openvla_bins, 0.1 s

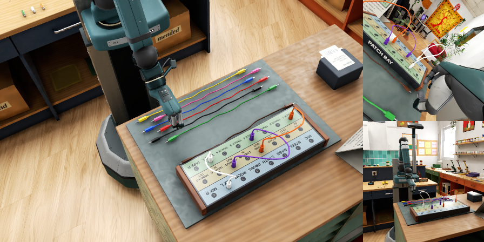R -23 9 1225, 10 69 72, 47 60 -64, 12, tips 18 28 106, 17 66 108, 6 43 74. Base. Camera 1147, -7 -58 -81

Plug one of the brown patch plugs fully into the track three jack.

127 134 135 130 131 130 33 128 128 128 128 128 128 128 128 128 128 128 128
